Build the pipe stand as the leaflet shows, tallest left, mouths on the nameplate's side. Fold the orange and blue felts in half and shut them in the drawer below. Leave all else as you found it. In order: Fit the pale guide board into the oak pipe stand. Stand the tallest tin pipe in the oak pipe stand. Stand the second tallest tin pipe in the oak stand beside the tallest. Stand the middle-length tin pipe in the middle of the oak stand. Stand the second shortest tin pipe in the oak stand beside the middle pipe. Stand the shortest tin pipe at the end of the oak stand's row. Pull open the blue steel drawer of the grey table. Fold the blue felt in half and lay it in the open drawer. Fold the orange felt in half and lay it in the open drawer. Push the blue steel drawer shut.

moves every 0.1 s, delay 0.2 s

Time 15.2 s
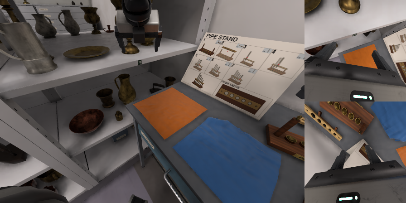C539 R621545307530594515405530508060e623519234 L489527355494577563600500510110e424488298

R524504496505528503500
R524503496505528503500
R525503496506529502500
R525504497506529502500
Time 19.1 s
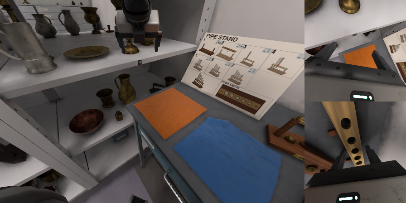C539 R680590297533593485575483564060e618537248 L489527355494577563600500510110e424488298

R500502500
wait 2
R500501500501501499500
R500500501501501499475
hold
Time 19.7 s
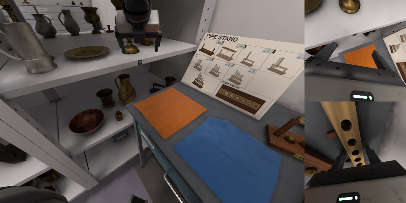C539 R680591297533593485576483563060e618537247 L489528355494577563600500510110e424489298

hold
hold
R500498500
R499489499500500500494
R498477499500499500500
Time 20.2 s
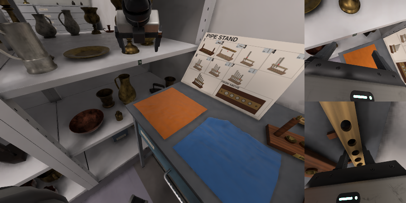C539 R679590298534593486576482563041e618537247 L489527355494577563600500510110e424488298

R495466498500498500500
R492459498500497500500
R492456497500496500500
R491456497500495501500
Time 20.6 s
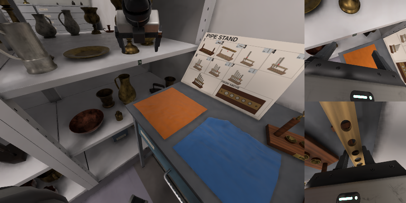C539 R677574297534593487573482566041e621532243 L489527355494577563600500510110e424488298

R486457495500493501500
R479461493499489500500
R470474491499484500500
R462487489500480500500e512499463
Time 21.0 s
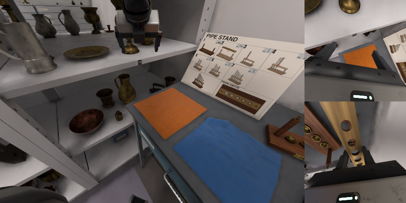C539 R671558295535593491566482573041e624525236 L489527355494577563600500510110e424488298

R456495486500476500500
R451499484500473501500
R455501486499471501500
R464501489499470501500
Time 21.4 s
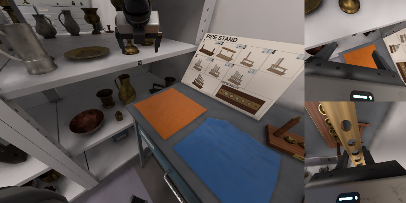C539 R653555289537593504536482591041e628527219 L490528355494577563600500510110e424489298

R475502494499470501500
R484502497500470501500
R489501498500470501500
R490501498500470500500
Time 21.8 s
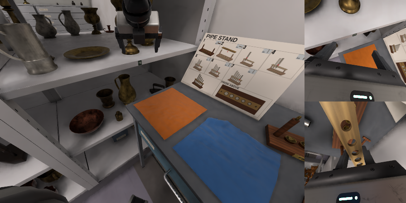C539 R641555286532593519493483598041e629529208 L489528355494577563600500510110e424489298

R490501498500470500500
R490501498500470500500
R491500498500470500500
R490500497500470500500
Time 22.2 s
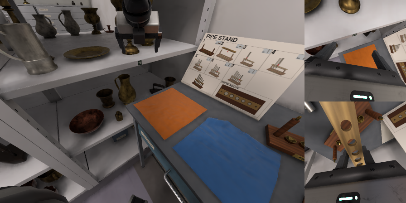C539 R636556285520593531450483585041e628530200 L489528355494577563600500510110e424489298

R490501496500470500500
R490500496500470500500
R491500497499470500500
R492501498499470500500
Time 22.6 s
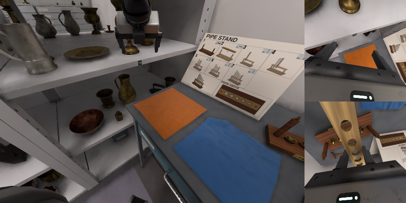C539 R632556283503593537415483550041e627530196 L489528355494577563600500510110e424489298

R493502499500470500500
R495501499500470500500
R495501499500470500500
R495501499500470500500
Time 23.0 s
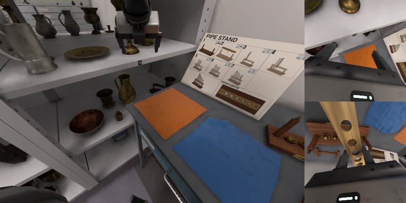C539 R629556283488593534402483513041e628531197 L489528355494577563600500510110e424489298

R496502498500470499500
R496502498500470499500
R496501498500470500500
R497501498500470500500e501496514 Le500500499
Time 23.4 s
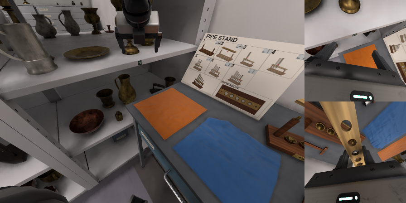C539 R627557282475593526407484468041e628531201 L489528355494577563600500510110e424489298

R503503495500471500500
R510505491500473500500
R513507489500478500500
R512505491500484499500
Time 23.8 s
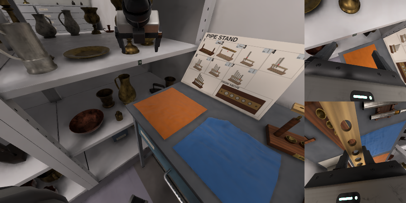C539 R628558279466593513429483432041e629529207 L489528355494577563600500509110e424488298

R508503495500491499500
R503501498
R501500499500499500500
hold
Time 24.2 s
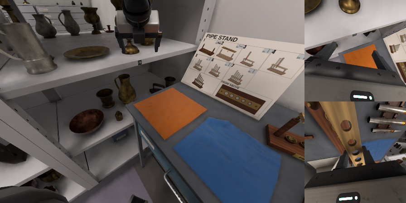C539 R632560277465593507440483422041e629530208 L489528355494577563600500510110e424488298

hold
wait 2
R505500507
R510500514
R512501516
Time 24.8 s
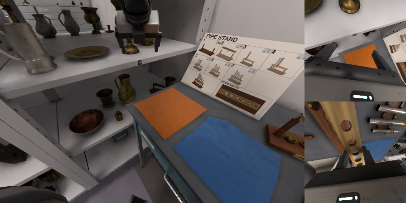C539 R632559277465593507441484421041e629530209 L489528355494577563600500510110e424488298

R511501515500499500500
R508501512
R506503508
R503506503
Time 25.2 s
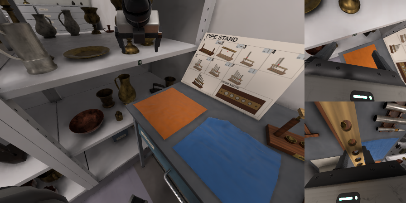C539 R637560284464593506442483421041e628529218 L489528355494577563600500510110e424488298

R501508501
R500509500
R500510500
R500511500
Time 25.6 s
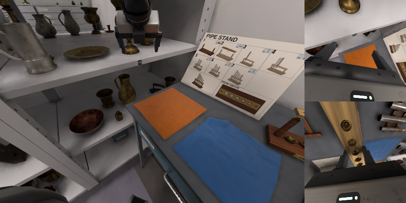C539 R638562285464593507441483421041e628530218 L489528355494577563600500510110e424488298

R500511500500500500517
R500506500
R500502500
hold
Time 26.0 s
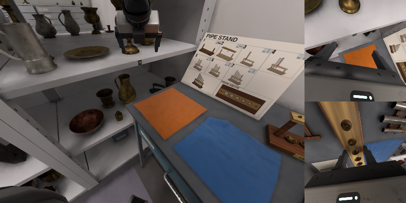C539 R638567285465593506441483421058e628531217 L489528355494577563600500510110e424488298

hold
hold
R500487500
R500473500501499500540
R496464501502497499540
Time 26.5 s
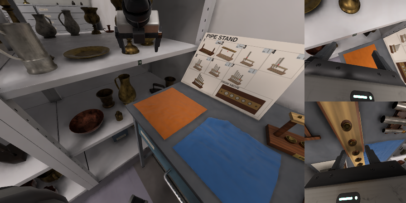C539 R638565285465593506441483421058e628530218 L489528355494577563600500510110e424488298

R491461503503494498540
R481461506507488495519
R471462509511482492500e499487500
R465465510513478490500
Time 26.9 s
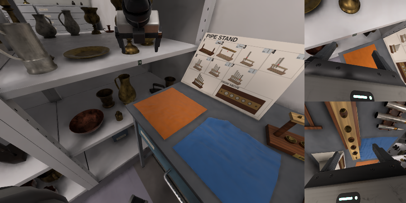C539 R632547287469595510452493413110e628526220 L489528355494577563600500510110e424488298

R461466511514476489500
R460467512513476489500
R460467512512476488500
R461467512512476488500e494481513
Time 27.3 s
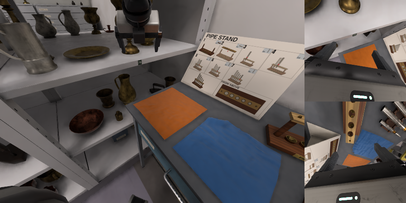C539 R618533291479596519482515403110e627521221 L489528355494577563600500510110e424488298

R461466512511475487500e492476511
R460466512510476486500e490472512
R460466512510476485500e487469512
R461467512509476484500e484468513
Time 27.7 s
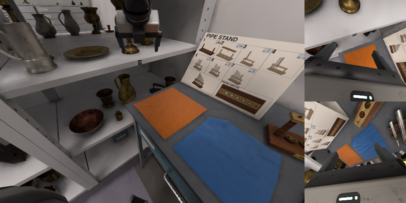C539 R600518297490595529522531407110e623511227 L489528355494577563600500510110e424488298

R461466512508477484500e480466513
R461466512507477483500e477463512
R461466512506477482500e473464511
R461466512506477482500e470465510
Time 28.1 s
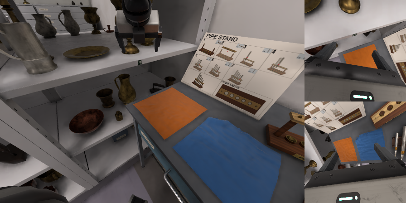C539 R583504302502592539561530427110e615496233 L489528355494577563600500510110e424488298

R461466512506478482500e468467509
R462466511505479482500e467471511
R465469510504480482500
R472476508503484486500
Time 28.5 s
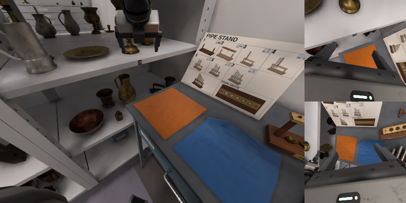C539 R564487308513586549590511457110e601481237 L489528355494577563600500510110e424488298

R481484506503490491500
R491492503502495495500
hold
hold
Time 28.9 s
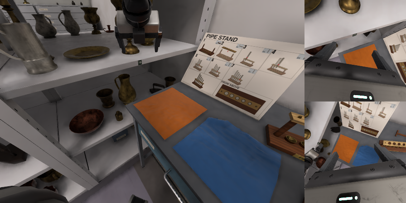C539 R557481310517582554595500470110e592476241 L489528355494577563600500510110e424488298

hold
R500500500 B500500498
B500500492
B500500483
B500500474
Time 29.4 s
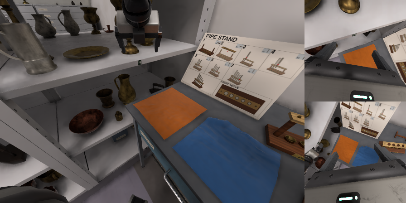C539 R557481310517582554595500470110e592476241 L489528355494577563600500510110e424488298

L501500500 B500500465
R501500500 B500500457
L501500500 B500500449
L501500500 B500500443
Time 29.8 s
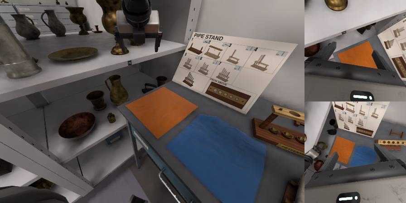C539 R557481310517582554595500470110e593476240 L490528355494577563600500510110e424488298

B500500437
R500500499 B500500431
L501500500 B500500427
R501500499 B500500424
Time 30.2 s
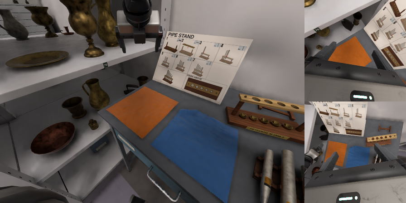C539 R557481309517582554595500470110e593477240 L490528355494577563600500510110e424488298

B500500421
B500500419
B500500419
B500500419
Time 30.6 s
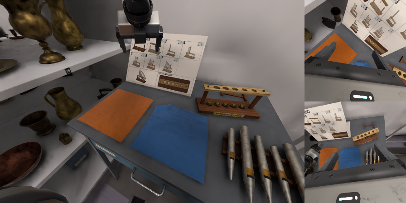C539 R557481309517582554595500470110e593477240 L490528355494577563600500510110e425488298

B500500421
B500500424
B500500427
B500500431
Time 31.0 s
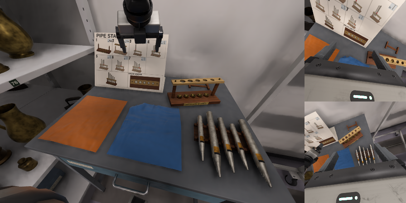C539 R557481309517582554595500470110e593477240 L490528355494577563600500510110e425488298

B500500437
B500500443
L499500500 B500500450
R499500501 B500500458
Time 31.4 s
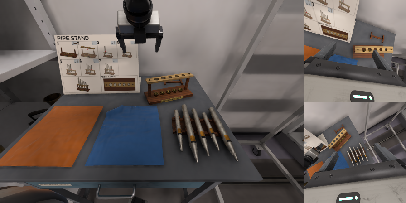C539 R557481309517582554595500470110e593477240 L490528355494577563600500510110e425488298

B500500466
L499500500 B500500474
B500500483
R499500500 L498500500 B500500492
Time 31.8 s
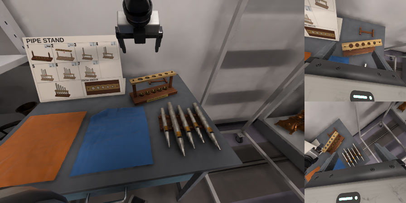C539 R557481310517582554595500470110e592477241 L490528355494577563600500510110e424488298

L499500500
hold
hold
L503503499498506503460
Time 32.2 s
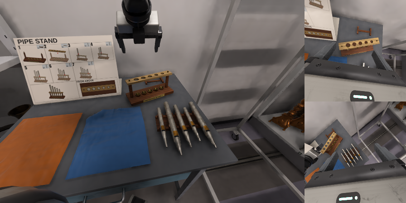C539 R557481310517582554595500470110e593477241 L490528355494577563600500510110e424488298

L505507497496513506460
L507510496493518509460
L508513495492522512460
L509514495492524513464
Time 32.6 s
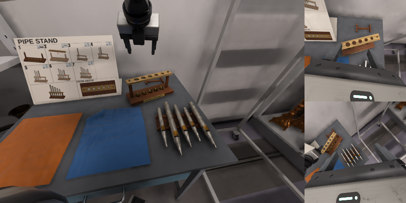C539 R557481310517582554595500470110e593477241 L491530354498581559599508493070e424490299

L510514494491525513500
L510513494491526512500e506503505
L509513494492526511500
L509513494492526511500
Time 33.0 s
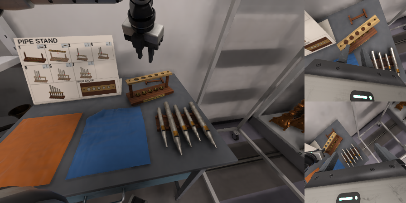C539 R557481310517582554595500470110e592477241 L496537351502588548586523455034e426492302

L509514494492527511500
L509514495493527510500
L509513494493527508500
L509513494493528508500e507506505
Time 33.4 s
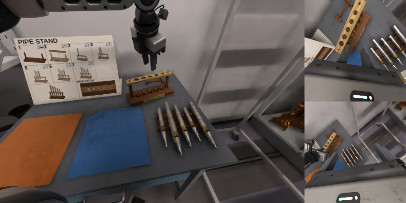C539 R557481310517582554595500470110e593477241 L500543348504594535552528419034e429496305

L509513494493528507500
L509513494493528506500
L509513494493528505500
L509513494493528504500
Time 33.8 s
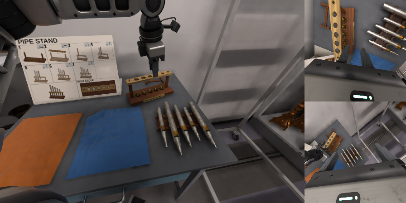C539 R557481310517582554595500470110e592477241 L504548346507597524517522404034e432499308

L509513494494529503500
L509513494494529502500e508509506
L509513494494529501500e509508505
L509513494494529500500
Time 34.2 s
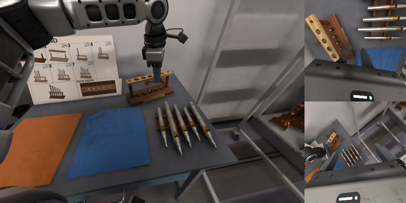C539 R557481310517582554595500470110e592477241 L508554343509599510474512404034e436504311

L509513494494529500500
L509512494495529499500
L509512494495529497500
L509512494495529496500
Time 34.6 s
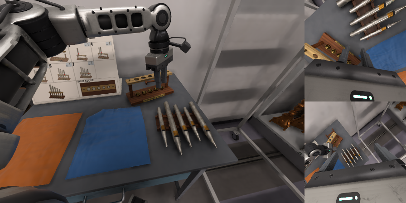C539 R557481310517582554595500470110e592476241 L511559341511599497435505424034e439510314

L509512494495529496500e510511504
L509512494495529496500e512511504
L509514493494528495500e512514504
L508522493495526495500e511516504
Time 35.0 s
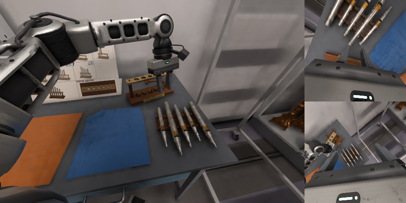C539 R557481310517582554595500470110e592476241 L515565338512598484409504459034e444516316

L507530493496523496500
L505530494497514498500
L503525496499506499500
L501514498
